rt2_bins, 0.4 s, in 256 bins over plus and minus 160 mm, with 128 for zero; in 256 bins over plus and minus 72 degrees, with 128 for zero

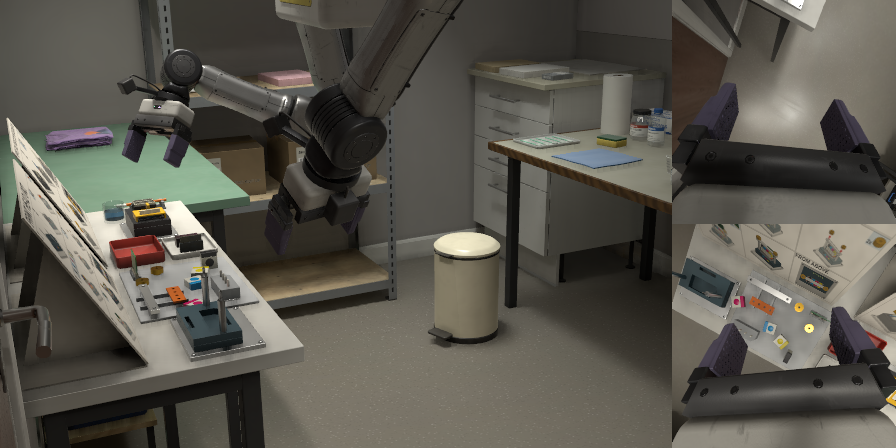R 325 -201 258, 43 38 -82, 66 -75 0, 94. L 181 394 274, 12 -54 -83, -96 -29 5, 94. Base. Camera 445 1398 601, -27 -92 -30, -96 29 -4

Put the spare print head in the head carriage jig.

0 128 128 128 128 128 128 0 128 128 128 128 128 128 0 121 211 106
